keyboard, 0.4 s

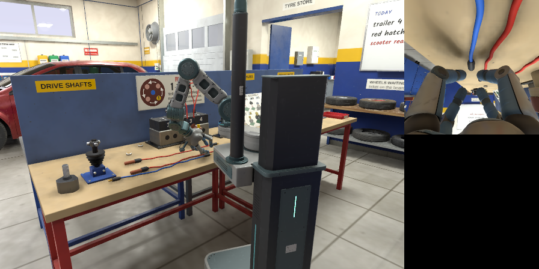R 20 444 1371, 60 67 44, -4 -52 85, 38, tips 0 -28 158, 28 0 157, 0 28 158, -28 0 157. Base. Camera 500, 0 26 97, 100 1 0

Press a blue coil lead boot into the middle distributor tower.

> f1
